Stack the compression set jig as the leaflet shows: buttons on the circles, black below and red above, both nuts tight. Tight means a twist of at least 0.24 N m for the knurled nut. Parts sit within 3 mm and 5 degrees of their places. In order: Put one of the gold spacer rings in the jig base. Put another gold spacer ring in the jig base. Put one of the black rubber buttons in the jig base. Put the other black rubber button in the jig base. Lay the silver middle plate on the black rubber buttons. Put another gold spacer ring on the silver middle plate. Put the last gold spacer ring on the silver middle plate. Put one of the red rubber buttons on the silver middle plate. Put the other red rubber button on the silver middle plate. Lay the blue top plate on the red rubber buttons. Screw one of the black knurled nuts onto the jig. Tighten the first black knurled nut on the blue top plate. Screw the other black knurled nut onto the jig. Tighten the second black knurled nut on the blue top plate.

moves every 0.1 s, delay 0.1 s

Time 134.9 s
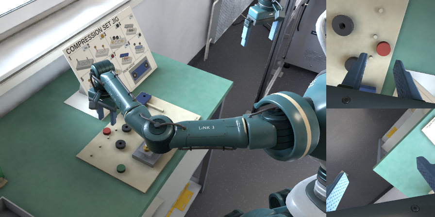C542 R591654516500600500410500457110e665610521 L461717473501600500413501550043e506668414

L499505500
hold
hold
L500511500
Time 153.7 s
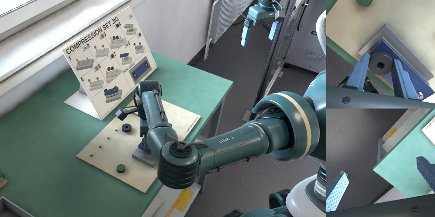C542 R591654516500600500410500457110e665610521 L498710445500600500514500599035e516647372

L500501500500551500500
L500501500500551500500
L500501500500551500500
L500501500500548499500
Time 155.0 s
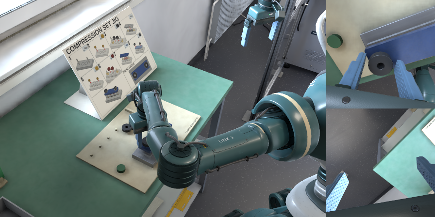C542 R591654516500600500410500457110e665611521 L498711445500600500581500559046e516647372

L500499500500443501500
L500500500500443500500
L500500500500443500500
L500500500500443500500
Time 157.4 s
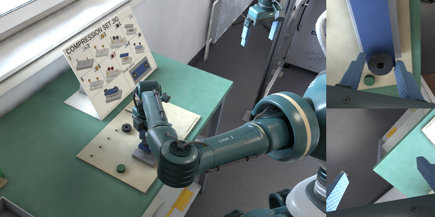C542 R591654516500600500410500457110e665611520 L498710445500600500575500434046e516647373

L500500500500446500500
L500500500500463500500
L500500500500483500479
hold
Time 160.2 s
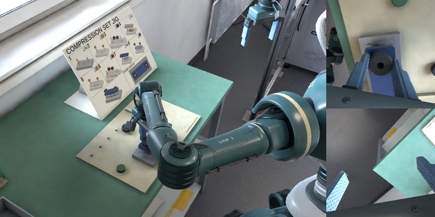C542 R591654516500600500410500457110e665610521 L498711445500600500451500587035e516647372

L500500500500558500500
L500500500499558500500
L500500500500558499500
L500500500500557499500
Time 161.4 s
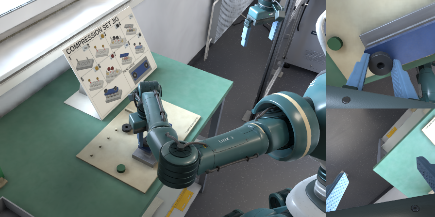C542 R591654516500600500410500457110e665610521 L498711445500600500591500541038e516647372

L500500500500496500500
L500500500500477500500
L500500500500456500500
L500500500500445500500e500503499
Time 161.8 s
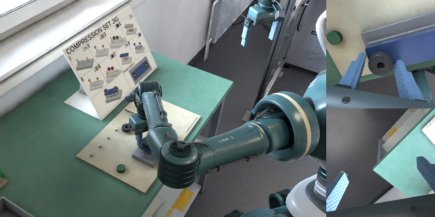C542 R591654516500600500410500457110e665610521 L498711445500600500575500567046e516647372

L500500500500443501500
L500500500500443501500
L500500500500443500500
L500500500500442500500
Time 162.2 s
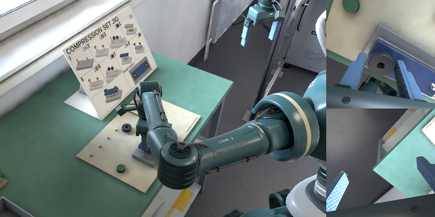C542 R591654516500600500410500457110e665611521 L498711445500600500502500600046e516647372

L500500500500443500500
L500500500500443501500
L500500500500443501500
L500500500500442500500
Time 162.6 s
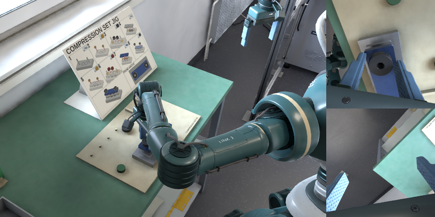C542 R591654516500600500410500457110e665611521 L498711445499600500429499570046e516647372

L500500500500442500500
L500500500500443500500
L500500500500443500500
L500500500500443500500e499505501
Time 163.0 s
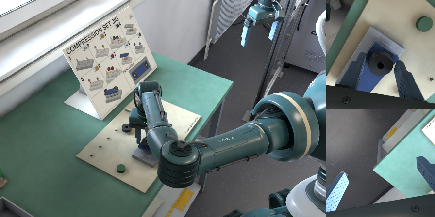C542 R591654516500600500410500457110e665611521 L498711445500600500400500495046e516646372

L500500500499442500500
L500500500500443501500
L500500500500443501500
L500499500500443501500
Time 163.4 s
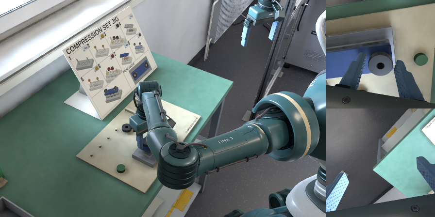C542 R591654516500600500410500457110e665611521 L498711445499600500436500424046e516647372

L500500500500442500500
L500501500500443500500
L500500500500443500500
L500500500500443501500
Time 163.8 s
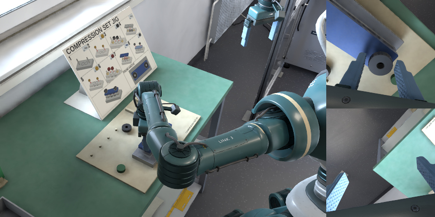C542 R591654516500600500410500457110e665611521 L498711445500600500513500401046e516647373

L500500500500443501500
L500500500500443501500
L500500500500443500500
L500500500500443500500
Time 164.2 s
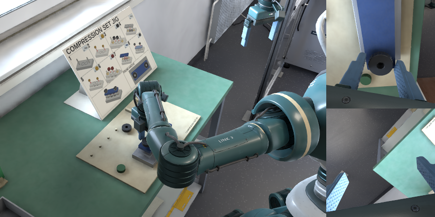C542 R591654516500600500410500457110e665611521 L498711445500600500582500442046e516647373

L500500500500447501500
L500500500500464501500
L500500500500483500479
L500500500500495500500
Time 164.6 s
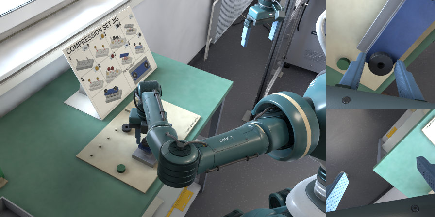C542 R591654516500600500410500457110e665611521 L498711445500600500600500492044e516646373

hold
hold
hold
hold
L500500500500523500500
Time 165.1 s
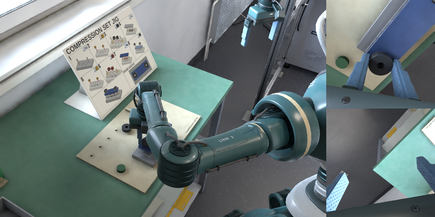C542 R591654516500600500410500457110e665611521 L498711445500600500600500493035e516646373

L500500500501546500500
L500500500501557499500e500503500
L500500500500558499500
L500500500500558499500
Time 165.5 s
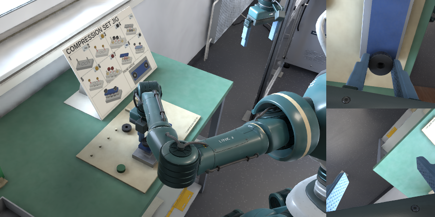C542 R591654516500600500410500457110e665611521 L498711445500600500569500428035e516647372

L500500500500557499500
L500500500500557499500
L500500500500558500500
L500500500500558500500
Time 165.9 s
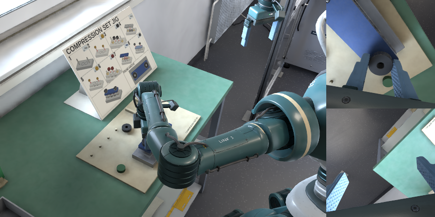C542 R591654516500600500410500457110e665611521 L498711445500600500495500400035e516647372

L500500500500558500500
L500500500500557499500
L500500500499557499500
L500500500500557499500
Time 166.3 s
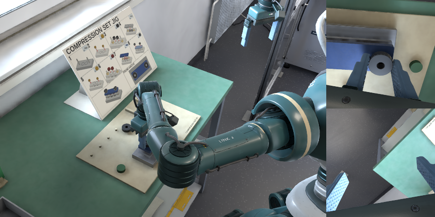C542 R591654516500600500410500457110e665611521 L498711445500600500423500436035e516647373

L500500500500558500500
L500500500500558500500e500503499
L500500500500558499500
L500500500500558499500
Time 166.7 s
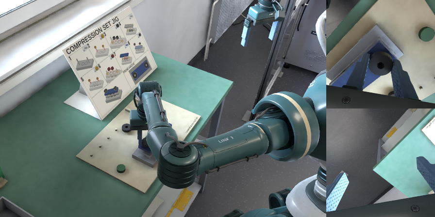C542 R591654516500600500410500457110e665611521 L498711445500600500401500514035e516647372

L500500500500557499500
L500500500500558499500
L500500500500557499500
L500500500500557499500
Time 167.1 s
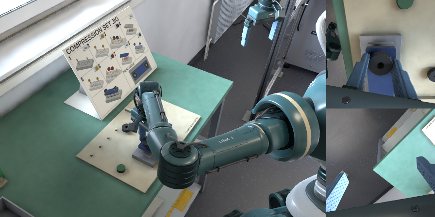C542 R591654516500600500410500457110e665611521 L498711445500600500443500582035e516647372

L500500500500557499500
L500500500500558500500
L500500500500558500500
L500500500500558500500
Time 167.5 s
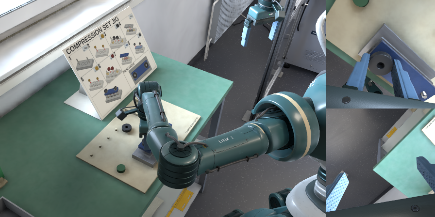C542 R591654516500600500410500457110e665611521 L498711445500600500522500597035e516647372

L500500500500558500500
L500500500500558499500
L500500500500554499500e499505501
L500500500500535499500
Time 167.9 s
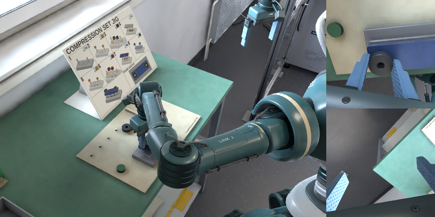C542 R591654516500600500410500457110e665611521 L498711445500600500586500551035e516647372

L500500500500514500500
hold
hold
L500500500500500500511
L500500500500496500500
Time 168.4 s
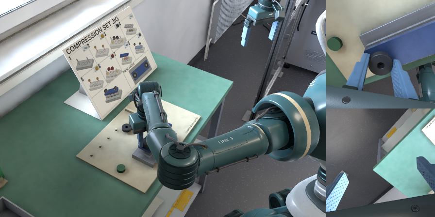C542 R591654516500600500410500457110e665611521 L498711445500600500592500540035e516648372

L500500500500477500500
L500500500500456500500
L500500500500445501500
L500500500500443501500
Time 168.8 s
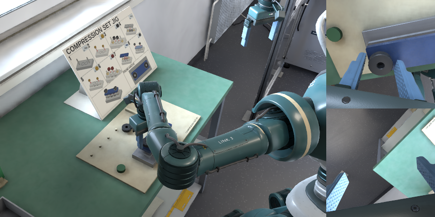C542 R591654516500600500410500457110e665611521 L498711445500600500568500573046e516647372

L500500500500442501500
L500500500500443500500
L500500500500442500500
L500500500500443500500
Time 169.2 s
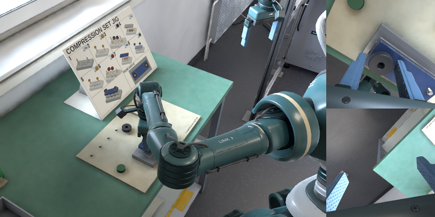C542 R591654516500600500410500457110e665611521 L498711445500600500502500600046e516647372

L500500500500443501500
L500500500500443501500
L500500500500442500500
L500499500500442500500
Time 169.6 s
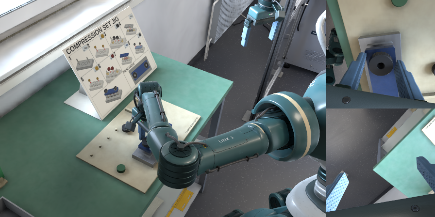C542 R591654516500600500410500457110e665611521 L498711445500600500421500562046e516647372

L500500500500443500500
L500500500500443500500e499505501
L500500500500443500500
L500500501500443501500
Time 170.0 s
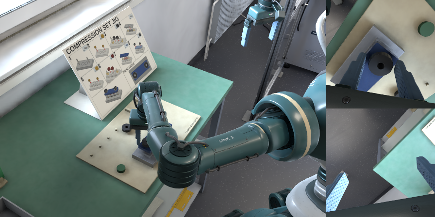C542 R591654516500600500410500457110e665610521 L498711445500600500401500484046e516648372

L500501500499443501500
L500500500500443500500
L500500500500442500500
L500500500500443500500
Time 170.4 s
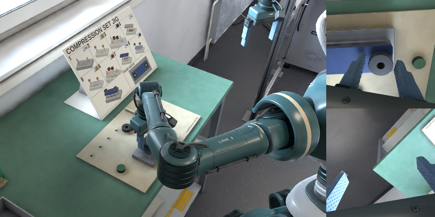C542 R591654516500600500410500457110e665610521 L498711445500600500444500417046e516647372

L500500500500443501500
L500500500500443501500
L500500500500443501500
L500500500500443500500
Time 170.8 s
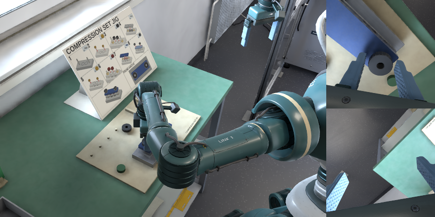C542 R591654516500600500410500457110e665610521 L498711445500600500523500403046e516647373

L500500500500443500500
L500500500500443501500
L500499500500443501500
L500499500500446501500
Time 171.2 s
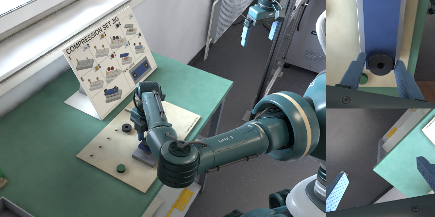C542 R591654516500600500410500457110e665610521 L498711445500600500587500450046e516647373

L500500500500463500500
L500501500500482500479
hold
hold
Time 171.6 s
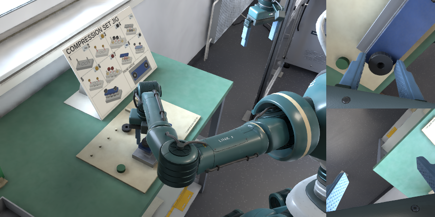C542 R591654516500600500410500457110e665610521 L498711445500600500600500493041e516646373

hold
hold
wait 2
L500500500500523500500
L500500500500546500500e500503499
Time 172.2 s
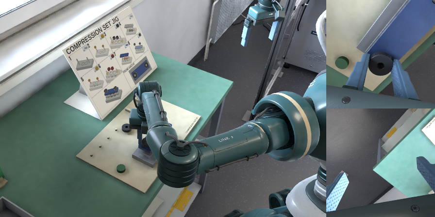C542 R591654516500600500410500457110e665610521 L498711445500600500600500491035e516646373

L500500500500557499500
L500500500500557499500
L500500500500557499500
L500500500500557499500
